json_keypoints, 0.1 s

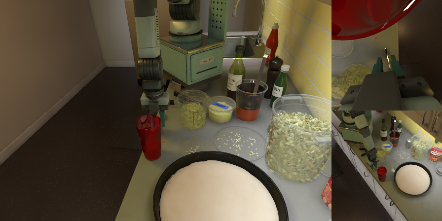R 324 251 955, -1 2 -100, 79 -61 -2, 26. Camera 590 837 1443, -38 -74 -56, -86 50 -8
{"arm": {"points": [325.5, 248.3, 1074.8, 305.9, 264.8, 955.4, 342.4, 236.8, 954.4]}}

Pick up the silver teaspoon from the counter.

{"arm": {"points": [330.6, 259.6, 1071.9, 312.1, 274.3, 952.0, 348.6, 246.2, 951.7]}}
